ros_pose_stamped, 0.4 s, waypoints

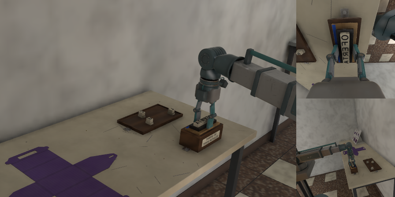R 656 -95 78, 0 0 -100, -100 -1 0, 39. Base. Camera 19 989 659, 59 -71 -38, -75 -66 8
pose: {position: {x: 0.6563, y: -0.0947, z: 0.0784}, orientation: {x: 0.710, y: -0.704, z: 0.002, w: 0.000}}
gripper: {position: 0.0391}
base: {forward: 0.0000, left: 0.0000, turn_left: 0.000}

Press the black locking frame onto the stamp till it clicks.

pose: {position: {x: 0.6563, y: -0.0947, z: 0.0804}, orientation: {x: 0.710, y: -0.704, z: 0.002, w: 0.001}}
gripper: {position: 0.0248}
